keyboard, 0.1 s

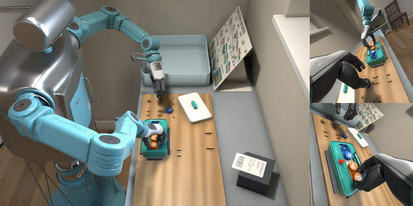R -53 987 819, 0 100 0, 86 0 51, 25, tips 15 25 125, 24 65 126, 6 65 125. L -35 938 1082, -1 97 -24, -38 22 90, 33, tips 15 -23 125, 24 -71 125, 6 -71 125. Base. Camera 1067, -3 68 73, 100 5 0

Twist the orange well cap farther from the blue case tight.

R> e3 x17 thumb 1 5 -3 index -1 -3 -1 middle 0 -3 -1
